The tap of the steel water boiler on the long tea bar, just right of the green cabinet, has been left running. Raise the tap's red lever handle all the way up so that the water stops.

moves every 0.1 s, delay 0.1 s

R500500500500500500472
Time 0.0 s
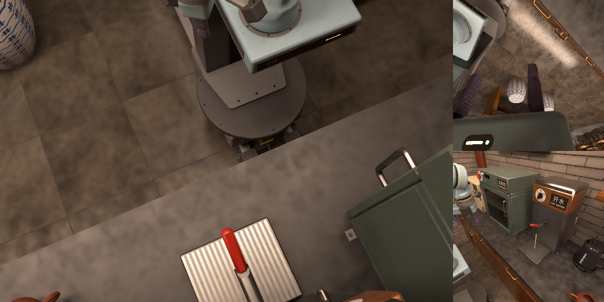C574 R482666348507599487474490404072e518628425

R500501496499502499500
R501503489498504496500
R501506479496507493500
R502509471494510491500
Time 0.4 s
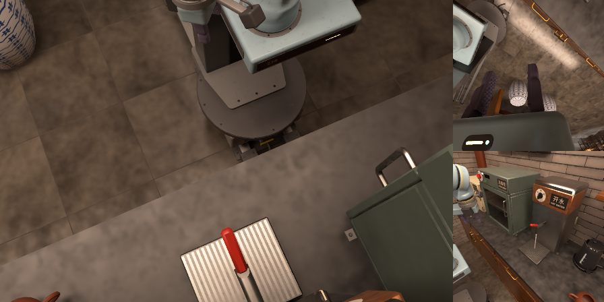C574 R483666345511598485469489406044e517628424

R502510467492511490500
R503509466492511489500
R502509466492511489500
R502509465492512489500
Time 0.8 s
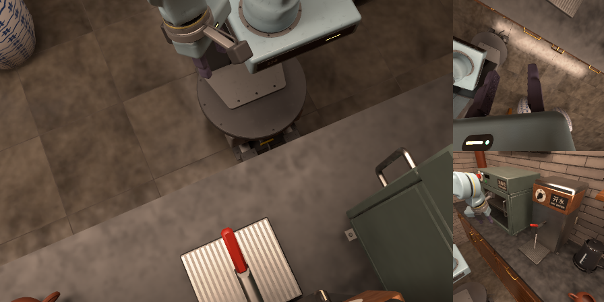C574 R484670331522594472452485413044e513628417

R502509465492512489500
R502509466492512489500
R502509465492512489500
R502508466492511489500
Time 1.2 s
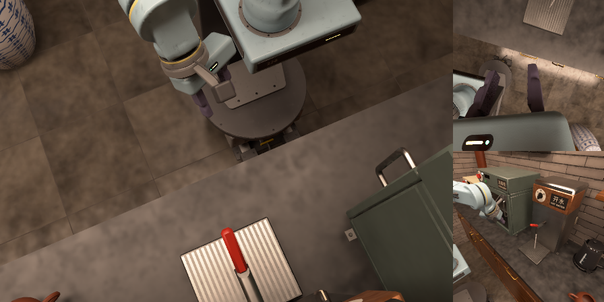C574 R484675316530585457435485425044e509629410

R502508466492511489500
R501508466492512489500
R501508466492512490500
R501509465492512489500
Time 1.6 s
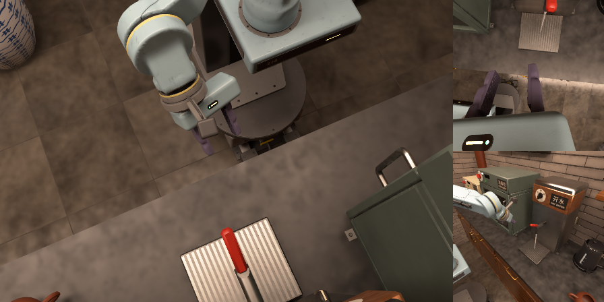C574 R485678301534575443421490439044e506631403

R501509466492512489500
R501509466492512489500
R501507470493510491500
R500505477494508493500
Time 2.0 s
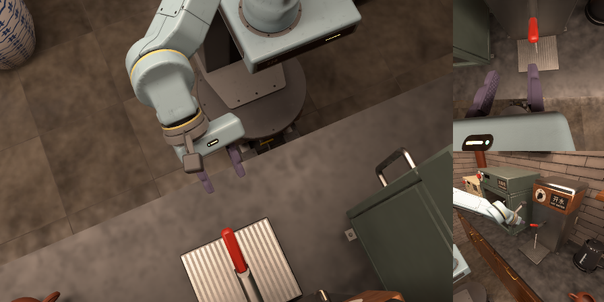C574 R485682286534562429411497455044e503634395

R500503487496505496500
R501501495498502498500
hold
hold
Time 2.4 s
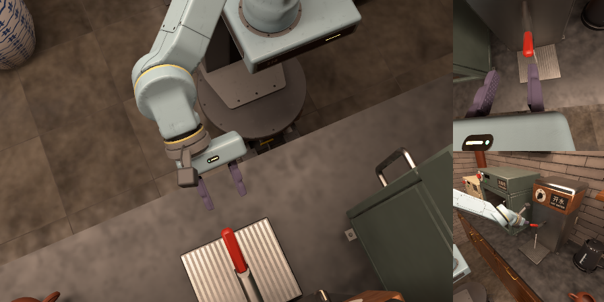C574 R485683281533557425408500460044e502635392

R500502498
R501511489
R503521479500500500496
R505526474e490512478
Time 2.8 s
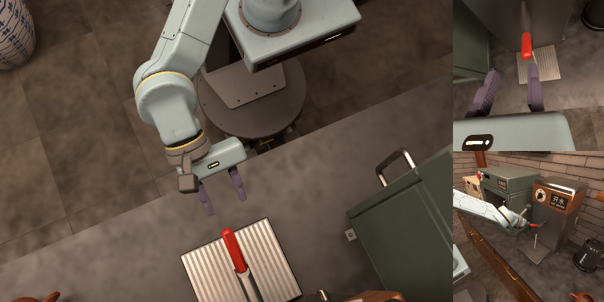C574 R485686278533557425408500460044e502636390

R506525475500501500493
R505520478
R508516482500500500496
R507512488
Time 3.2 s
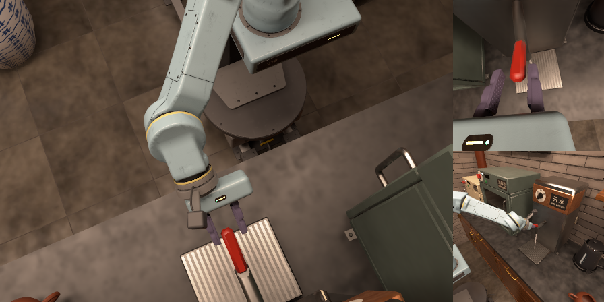C574 R488696268532557425408500461034e499641380

R507507493
R505503497
R502501499
hold
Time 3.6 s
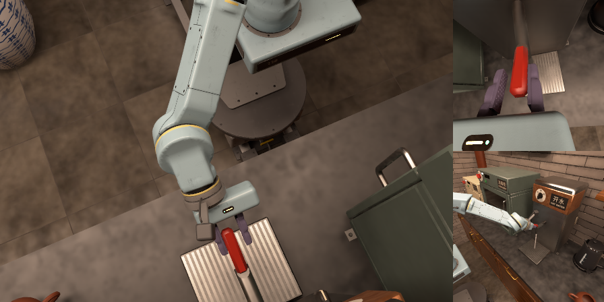C574 R490699265532557425408500461031e499643377

R500500500500500500486
hold
hold
hold
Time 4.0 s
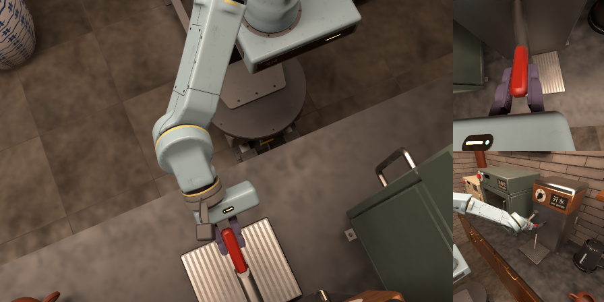C574 R491699265532557425408500461020e499643377

hold
R500496498500500500497
R502492495
R504487490
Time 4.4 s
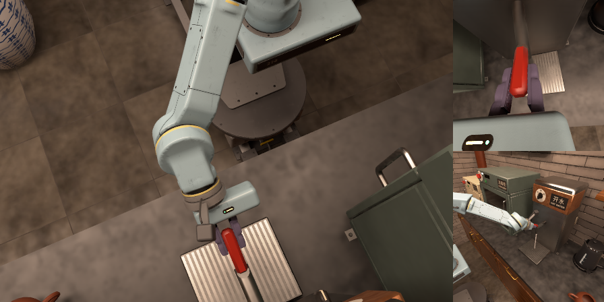C574 R491698265532558425408500461020e499643377

R505484486
R507486483
R508487481
R508491479
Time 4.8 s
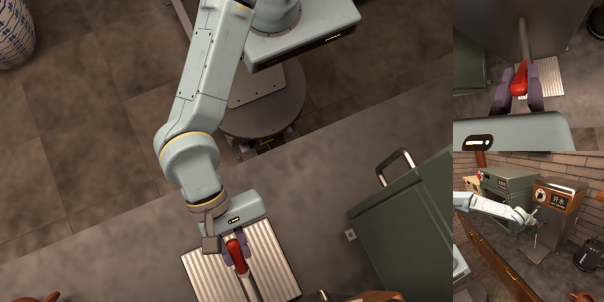C574 R493692259532558425408500461020e501644374

R508494479
R507498481
R506500483
R504501487499500499508
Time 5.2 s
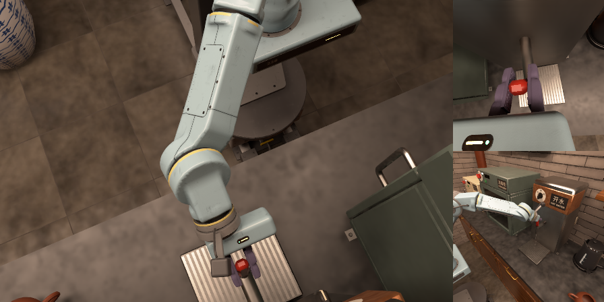C574 R496690252532558425408499461020e503648368

R503501491
R502502493
R501502495
R500502496501501500507
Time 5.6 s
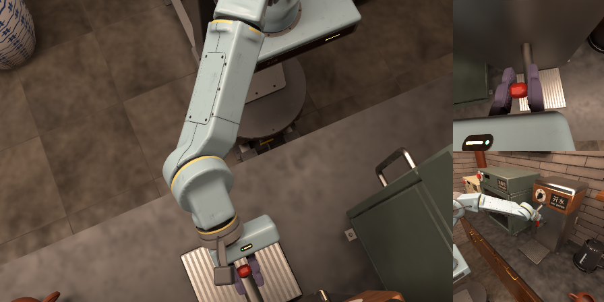C574 R497690249532556424408500461020e503650366

R500502497
hold
hold
R500501499500500500500
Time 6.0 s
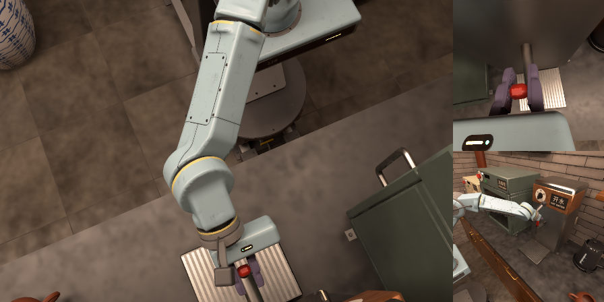C574 R497690249532557424408500461020e503650366

hold
hold
hold
R500500500
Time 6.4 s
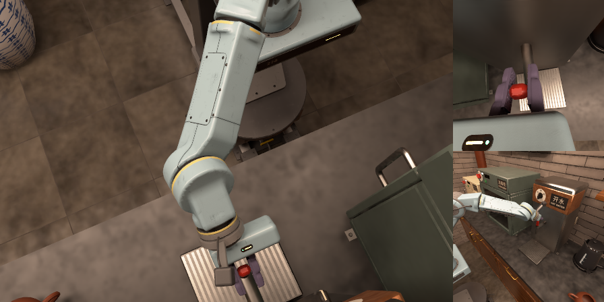C574 R497690249532557424408500461020e503650366

hold
hold
hold
R500500500500500500515
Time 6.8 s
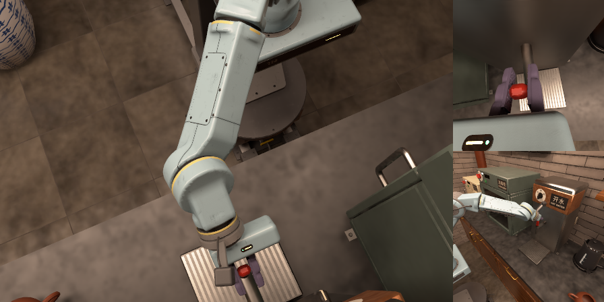C574 R497690249532557424408500461020e503650366

R500500500500500500510
hold
hold
R499500500500500500515
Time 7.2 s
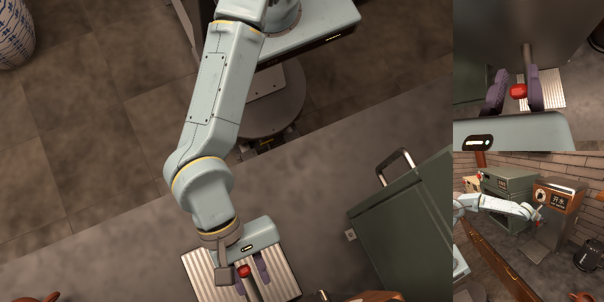C574 R497690249532557424408500461030e503649366

R495499500
R492497501501500500540
R491493507501501500536
R492488515
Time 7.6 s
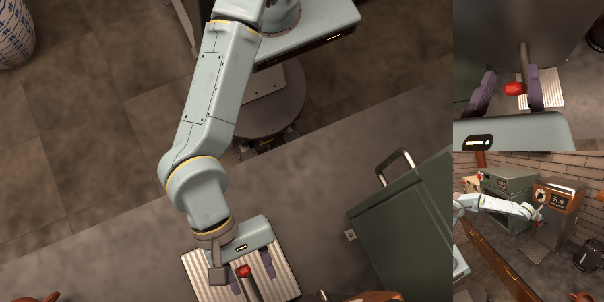C574 R495689250532557424408500461055e502650366

R489481525
R486477531
R485475533
R485475533
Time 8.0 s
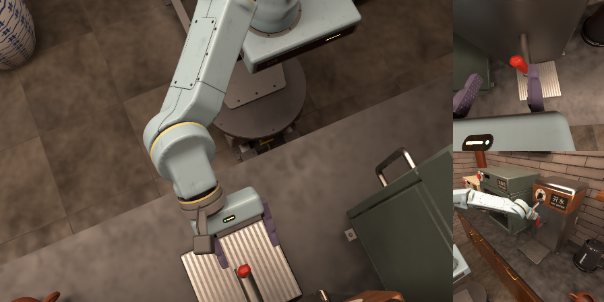C574 R490680261532557424408500462072e502644374

R485475533
R487477531
R489481525
R492487517
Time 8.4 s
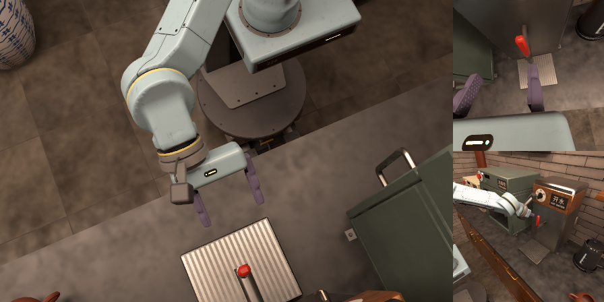C574 R484670275532557424408500462072e503638386

R496494508
hold
hold
hold
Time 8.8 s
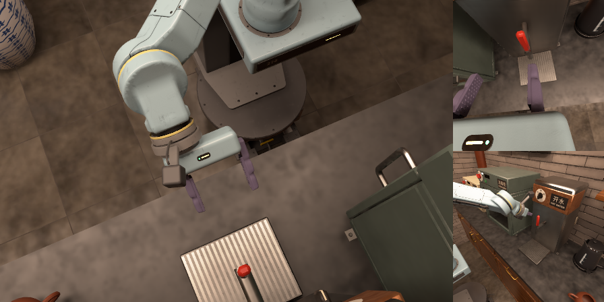C574 R483668278532557424408500461072e503636390

hold
hold
hold
hold
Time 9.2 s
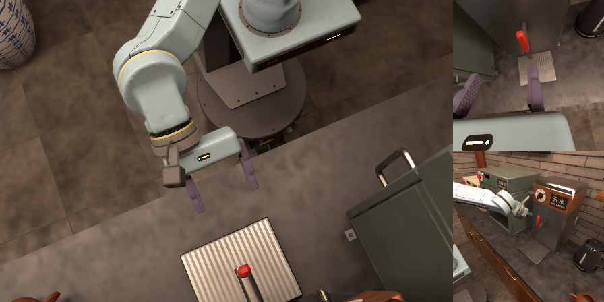C574 R483668278532557424408500462072e503636390

hold
hold
hold
hold
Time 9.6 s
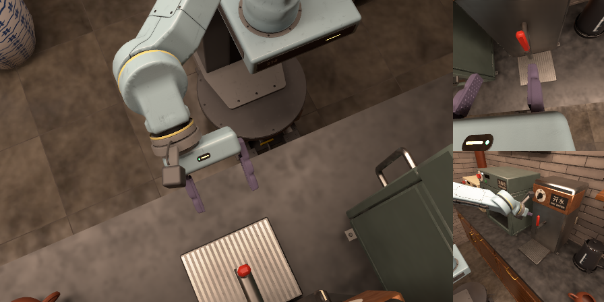C574 R483668278532557424408500462072e503636390

hold
hold
hold
hold
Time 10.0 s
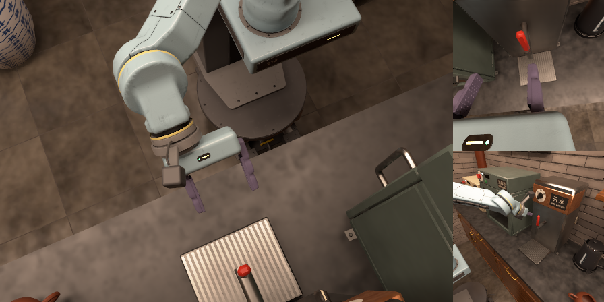C574 R483668278532557424408500462072e503636390

done
